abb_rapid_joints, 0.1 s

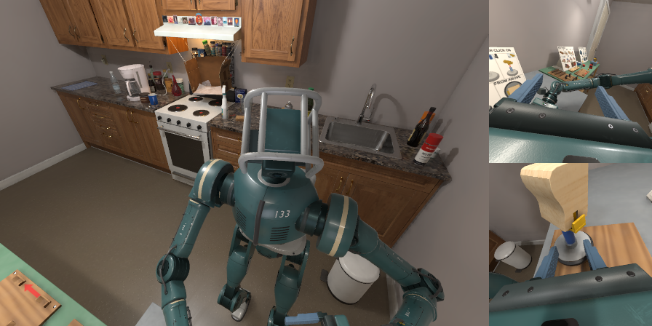R joints 56 3 -72 56 -65 52 -77, 480 173 879, -17 87 -46, 98 19 0, 49. L joints -12 58 18 135 -58 39 -47, 375 178 1139, 46 -89 -3, -89 -46 0, 101. Torso joints 414. Base. Camera 516 122 1698, -73 -34 -59, -42 91 1
T_ROB_R: MoveAbsJ [56.3,2.8,-72.1,55.9,-65.4,52.2,-76.8], vmax, fine, tool0;
T_ROB_R: g_MoveTo 48.6;
T_ROB_L: MoveAbsJ [-12.4,58.3,18.1,135.5,-57.9,38.7,-46.8], vmax, fine, tool0;
T_ROB_L: g_MoveTo 100.9;
Set_torso [413.7];
Set_base [0.0,0.0,0.0];

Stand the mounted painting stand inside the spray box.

T_ROB_R: MoveAbsJ [56.3,-0.3,-72.8,53.3,-66.2,51.0,-76.9], vmax, fine, tool0;
T_ROB_R: g_MoveTo 40.6;
Set_base [0.0,-0.1,0.0];
